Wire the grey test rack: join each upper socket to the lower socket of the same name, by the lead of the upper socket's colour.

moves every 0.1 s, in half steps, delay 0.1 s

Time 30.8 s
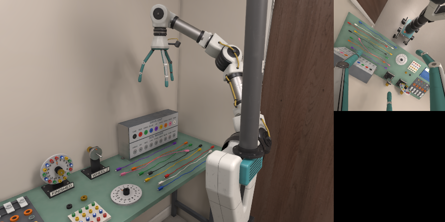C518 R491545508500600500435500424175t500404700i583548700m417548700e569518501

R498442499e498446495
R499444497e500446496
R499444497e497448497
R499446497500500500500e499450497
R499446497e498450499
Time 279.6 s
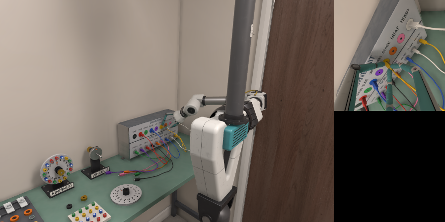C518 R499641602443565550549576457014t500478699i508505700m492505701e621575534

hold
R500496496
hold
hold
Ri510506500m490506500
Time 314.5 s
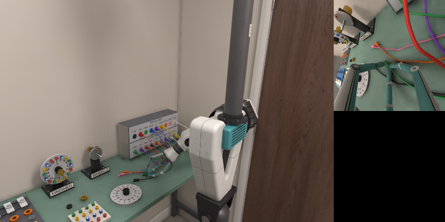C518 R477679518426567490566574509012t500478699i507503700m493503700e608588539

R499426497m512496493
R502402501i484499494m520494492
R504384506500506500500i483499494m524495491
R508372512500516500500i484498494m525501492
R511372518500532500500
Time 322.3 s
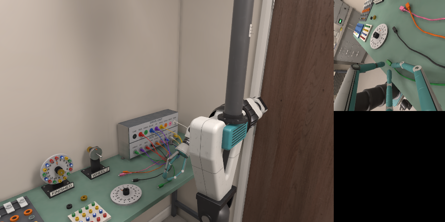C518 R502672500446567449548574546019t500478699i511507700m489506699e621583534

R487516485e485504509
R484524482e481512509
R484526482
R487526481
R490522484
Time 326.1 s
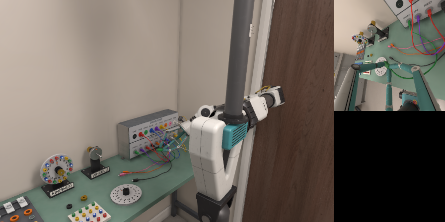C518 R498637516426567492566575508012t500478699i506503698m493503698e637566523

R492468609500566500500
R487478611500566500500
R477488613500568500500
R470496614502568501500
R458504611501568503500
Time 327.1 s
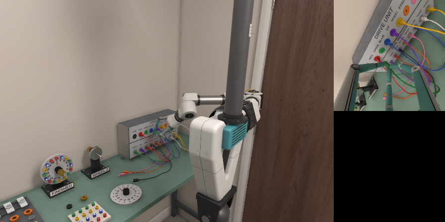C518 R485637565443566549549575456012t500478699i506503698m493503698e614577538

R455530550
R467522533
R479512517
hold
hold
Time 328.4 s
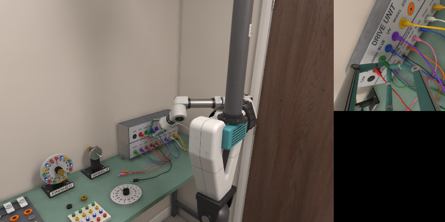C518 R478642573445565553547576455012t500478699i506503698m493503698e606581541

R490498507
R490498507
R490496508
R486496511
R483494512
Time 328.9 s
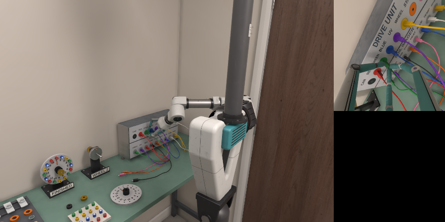C518 R476642575445565554546576455012t500478699i506504698m493504699e604582542

R483494514i493495498m508495498
R483494514i490492497m512491497
R483494514i486487495m514487495e494496504
R482494516i485485494m515485494
R481494518i485482493m516482492
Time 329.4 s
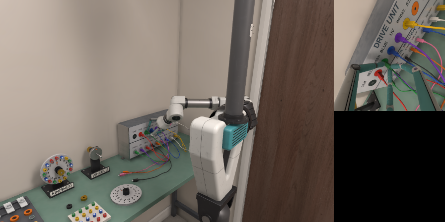C518 R475642576446565553547576454015t500478699i508507700m493507700e602582543

R482498516i483482491m518482490
hold
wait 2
R489494510
R496496505
R501496498
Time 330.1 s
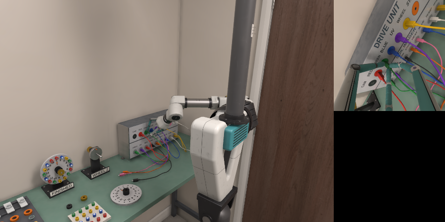C518 R475642576446566553547575454012t500478699i508501699m493502699e601582543

R503494497
R502492496
hold
hold
hold
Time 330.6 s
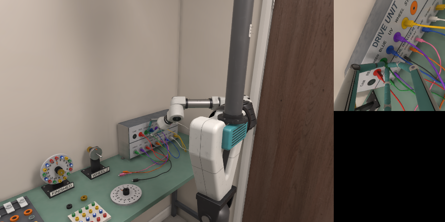C518 R475643576446565553546576454013t500478699i507496698m492496698e602581543

hold
Ri510506500m490506500
Ri511506499m489506499
Ri510506498m490506498
Ri505505500m495505500
Ri497504502m503504502
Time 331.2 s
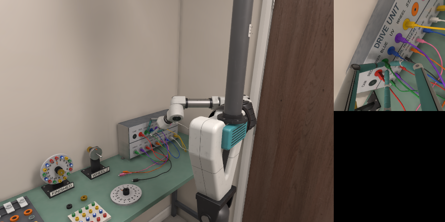C518 R475642576445564554546577455024t500478699i517501697m483501697e603581543

Ri495503503m505503503
Ri495502502m505502502
Ri497501501m503501501
Ri498501500m502501500
Ri499501500
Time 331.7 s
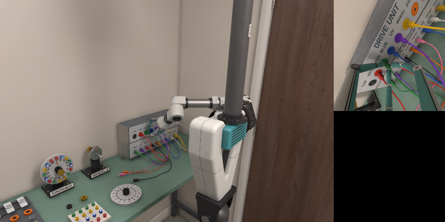C518 R475642576445564554546577455019t500478699i512506700m488506700e603581543

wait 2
R509488484
R520478470500498500500
R530468444500492500500
R537464420500484500500
R530474393500468500500
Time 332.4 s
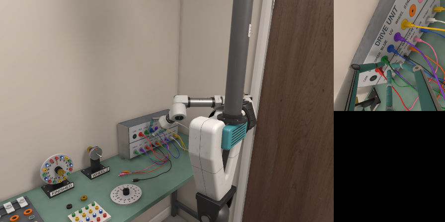C518 R479638569444564552547577457019t500478699i511506700m488506699e608579541

R521488373500454500500
R504506357499442497500
R490524348499434497500
R476538346499430497500
R468552349498428499500
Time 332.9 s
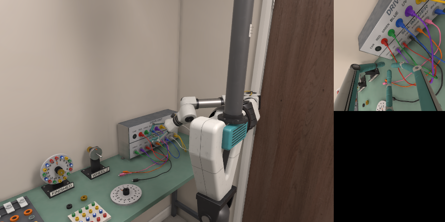C518 R479640541430565527561576477019t500478699i511506700m488506699e616577538

R465564356498428499500e479518508
R463578364498428499500
R468588384499434497500
R472598403499442497500
R480598429500458500500
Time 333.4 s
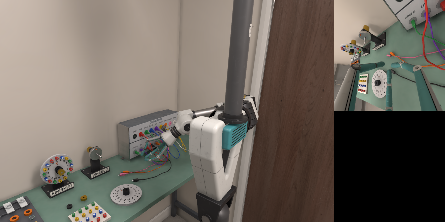C518 R472656513426567492567574507019t500478699i511506700m488506699e608583540

R487592452500472500500
R493574468
R498556481
R499532488
hold
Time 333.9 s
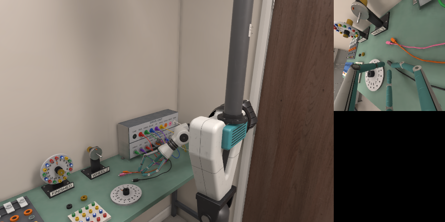C518 R470670507428567483565574515019t500478699i511506700m488506699e603590541

hold
R500500496
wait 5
R501498494
hold
hold
hold
R490506493500496500500
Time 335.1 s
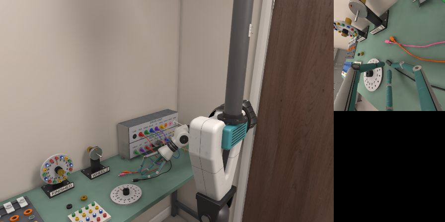C518 R470672507428567483565574515019t500478699i511506700m488506699e602591541

R483516490500494500500
R478524490500492500500
R478528490
R483526490502496501500
R484522491
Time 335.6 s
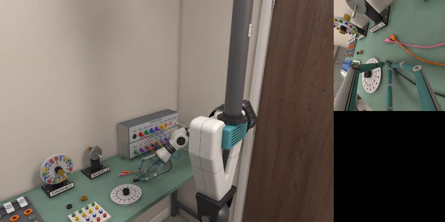C518 R467676505428567480565574518019t500478699i511506700m488506699e598594542

R488516492
R489510491
R493504492500500500500
R496502494i500501500m500501500
Ri500502500m499502501
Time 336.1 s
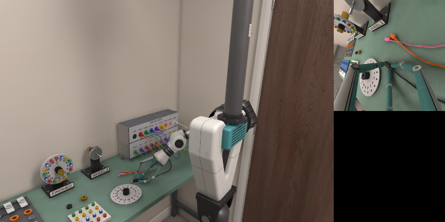C518 R465678505428567480564574518018t500478699i511505699m489505699e596596542

Ri501504500m499503501
Ri502505501m499505502
Ri502506502m498506502
Ri491499500m509499500
Ri491499501m510499500
Ri491498500m510498499
Ri488497497m513496496
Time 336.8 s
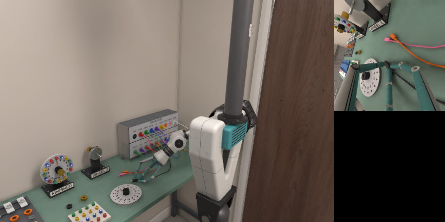C518 R465678505428567480564574518014t500478699i508504701m492504701e595596542

Ri484495494m516496494
Ri484496494
hold
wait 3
R500480496i491499495m508499495
R500460496i489499494m511499494
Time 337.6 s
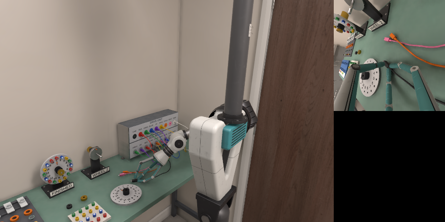C518 R465679505428567480564574518012t500478699i507502700m493502700e595596542

R500432500500506500500i487499494m513499494e518468504
R504414502500514500500i482498492m518498492e525462503
R506400505500528500500i478497492m522497492e530460501
R511394509500540500500i476497491m524498491e534466498
R513390524500554500500e529468498
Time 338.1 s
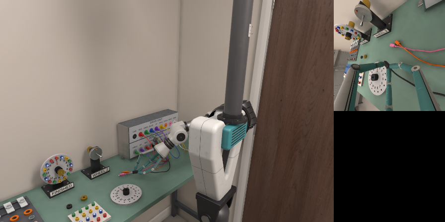C518 R465665506427567486566574512012t500478699i507502698m493502698e598591542

R515390540501562503500
R519396559501566503500
R523406574501568503500i492498499m508498499
R526422587501568503500i489497499m511497499
R525438595502568501500i485495497m515496497
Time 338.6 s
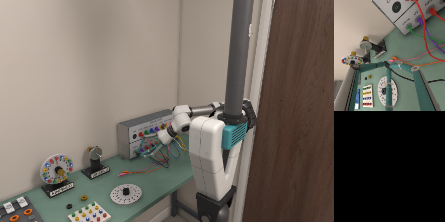C518 R470643520428566520564575482013t500478699i508503700m492503700e602585542

R512456603502566501500i481494495m519495495
R499470607502564501500i477494491m523495491
R481486604502558501500i477497490m524497490e445514514
R467498597502550501500e436516515
R457510584502534501500
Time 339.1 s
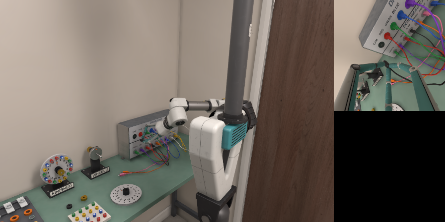C518 R471638541441566546552575459011t500478699i507501700m493501700e596586544

R454518571i492501495m507501495
R460518554i491503495m508504495
R470516537500504500500i489504494m510505495
R480508519i484501493m515503494
Ri480497493m519498493
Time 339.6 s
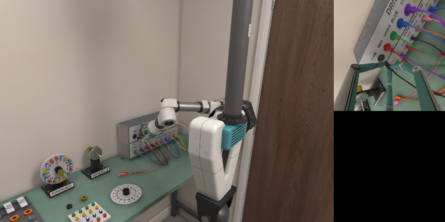C518 R463642555446566553547575454015t500478699i507506698m492506698e587589545

Ri480494494m521494493
R499498497
hold
hold
hold
R500500500514504513500
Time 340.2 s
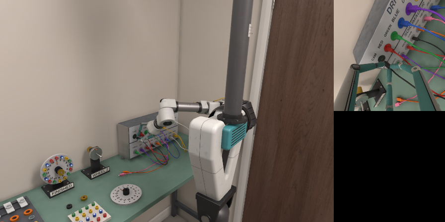C518 R462642555446566553546575454013t500478699i507504699m493504699e585590545

R497502501524508524500
R496504498522508523500
R496500500
R495498502
R495496502
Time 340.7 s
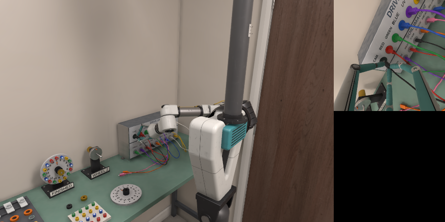C518 R461642557442553562536585460013t500478699i507504699m493504699e586594544

R495498502
R492496503
R490496507
R487496509
R485496513
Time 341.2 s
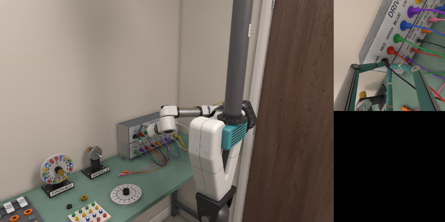C518 R460642558442553562535585461013t500478699i507504699m493504699e585594544

R482494516i492494498m508494498
R479492517i489489495m511489496
R479492517i485483493m514484494
R480488519i485478491m515480492
R483494518i485477490m517481490
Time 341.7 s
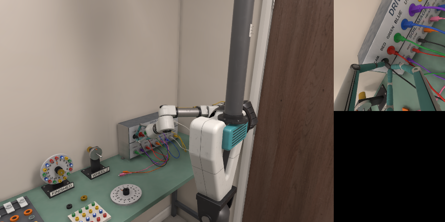C518 R458642559442554562536584460014t500478699i505507699m491504700e584594544

Ri487475489
hold
R487492523
hold
Rt500504500i499507503m518510497
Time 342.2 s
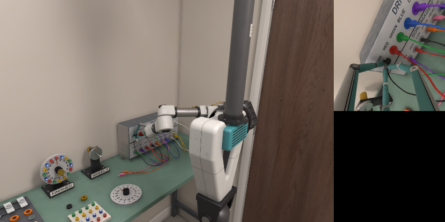C518 R456642559441553561536585461017t500476700i504497696m486493699e583595544

Rt500506500i497513505m522508495
Rt500506500i495516504m527505492
Rt500499501i490510500m530502489
Rt500491503i483500495m527498490
Rt500483503i479493492m524493490
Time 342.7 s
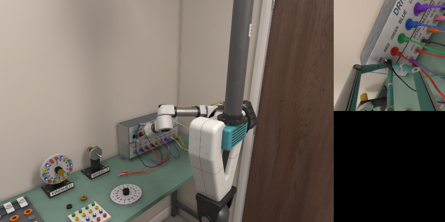C518 R456641560441553562535585461015t500486698i511512703m493510700e583594544

Rt500497500m490495503
Rt500494500
Rt500495500
R496494498t500493500m493504503
R496492498t500492501
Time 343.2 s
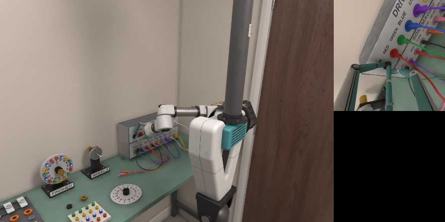C518 R456642562442553562535585461012t500479699i491510696m502497696e583594544

R494492499t500492502
R493490501t500492503e499492502
Rt500492504e499490502
Rt500492504
Rt500490504
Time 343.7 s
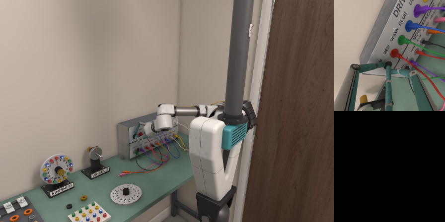C518 R456641562442553562535585461011t500480699i490509696m501497696e582593545

Rt500487504
Rt500484503
Rt500482502
Rt500481501
R500498496
R508500486t500482501
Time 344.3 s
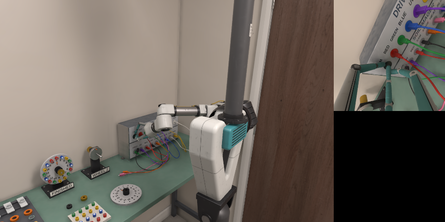C518 R456641562442553562535585461012t500478699i490509696m501497696e582593545

R515500483t500484502
R518500480t500492503
R516498483t500505502
Rt500509501
R506498492
